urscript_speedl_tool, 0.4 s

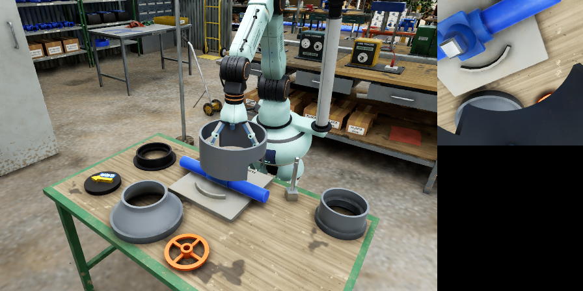R 51 491 886, 0 100 -4, -2 -4 -100, 142, tips 0 -104 129, 82 47 141, -81 48 141. Base. Camera 732, 0 49 87, 100 -1 0

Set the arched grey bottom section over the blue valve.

speedl(in_tool([-0.081, -0.171, 0.119, -0.01, 0.00, -0.21]), a=5)
rq_move(0)
set_thumb([0.000, 0.000, 0.000])
set_index([0.000, 0.000, 0.000])
set_middle([0.004, -0.003, 0.005])
set_base([0.000, 0.000, 0.000])
